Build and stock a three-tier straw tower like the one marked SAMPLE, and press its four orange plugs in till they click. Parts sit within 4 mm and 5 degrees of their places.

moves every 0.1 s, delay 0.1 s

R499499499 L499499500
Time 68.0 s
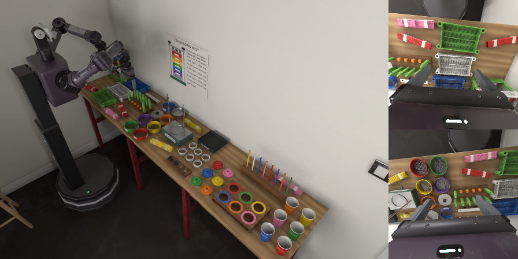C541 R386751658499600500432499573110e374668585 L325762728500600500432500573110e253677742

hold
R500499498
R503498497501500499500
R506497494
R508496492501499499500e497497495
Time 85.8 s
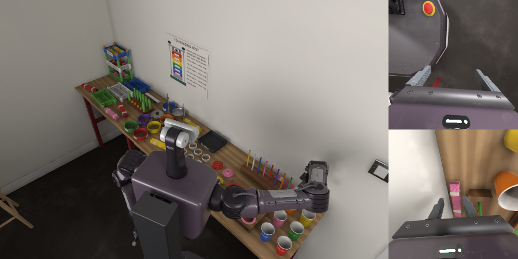C541 R653804478504593536427527437046e614708393 L422918449500600500409500541110e410775467

L497521493
L498513495
L498506499
hold
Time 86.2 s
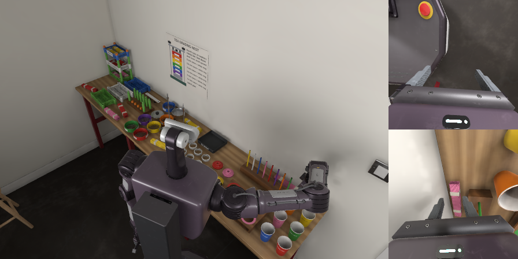C541 R653804478504593536427527437046e614708393 L422927445500600500409500541110e419783454

hold
hold
L499500500
R498499500
R498504505
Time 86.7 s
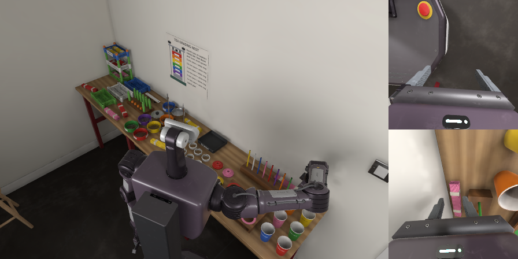C541 R653804478504593536427527437046e614708393 L422928445500600500409500541110e420783453

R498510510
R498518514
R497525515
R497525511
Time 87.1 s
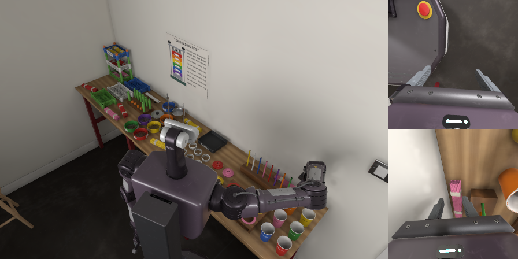C541 R653809482503593536427527437046e614710399 L422928445500600500409500542110e420783453

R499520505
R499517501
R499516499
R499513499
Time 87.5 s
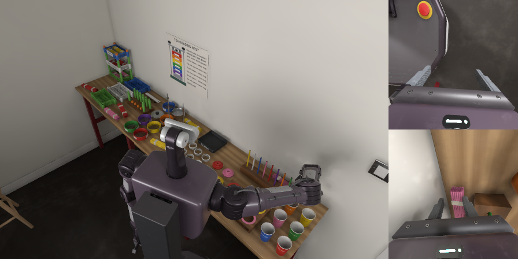C541 R652820485503593536427527437045e613716405 L422928445500600500409500542110e420783453

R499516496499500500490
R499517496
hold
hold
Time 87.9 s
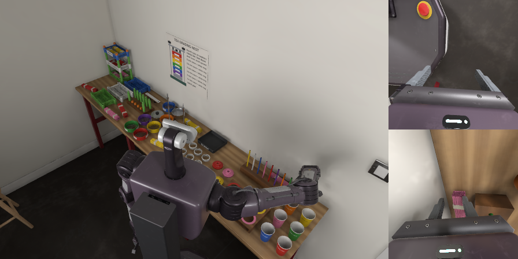C541 R652820486503593537427528437045e612717407 L421928445500600500409500542110e420783453

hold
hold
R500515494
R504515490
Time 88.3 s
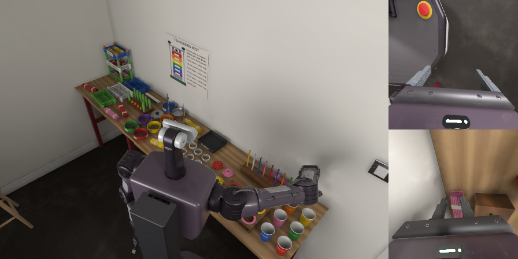C541 R652820486503593537427528437034e612717407 L421928445500600500409500541110e420783453

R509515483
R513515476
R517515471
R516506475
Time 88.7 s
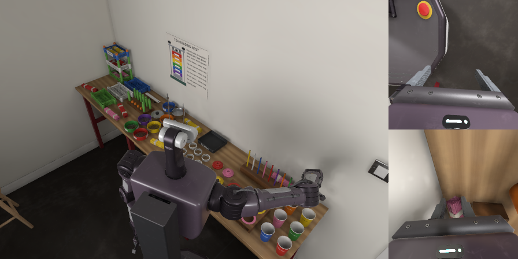C541 R656822480503593537427527437037e612718404 L421928445500600500409500541110e420783453

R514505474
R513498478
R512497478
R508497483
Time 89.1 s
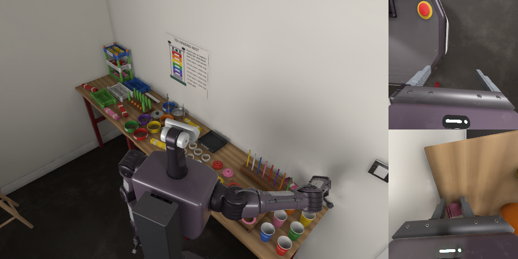C541 R663824470503593536427527437035e613718399 L422928445500600500409500542110e420783453

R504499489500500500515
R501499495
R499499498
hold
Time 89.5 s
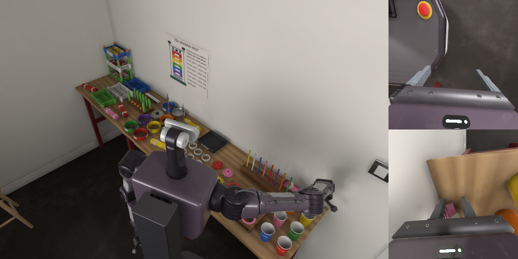C541 R665824466503593536427527437046e614718397 L422928445500600500409500542110e420783453

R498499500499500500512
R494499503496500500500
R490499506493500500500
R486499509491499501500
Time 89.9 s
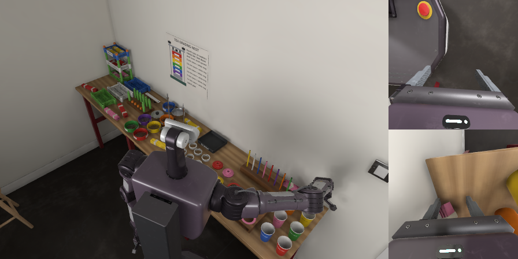C541 R664824466503595532427524436062e613718398 L422928445500600500409500542110e420783453

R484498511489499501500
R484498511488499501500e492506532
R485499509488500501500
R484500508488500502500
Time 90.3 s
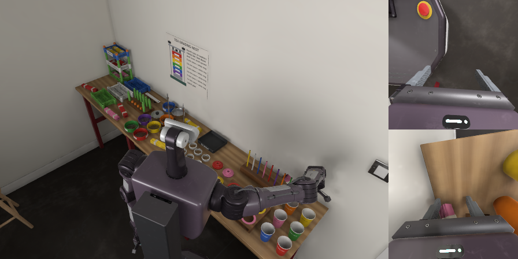C541 R658824471502599516427513432062e611718409 L421928445500600500409500542110e420783453

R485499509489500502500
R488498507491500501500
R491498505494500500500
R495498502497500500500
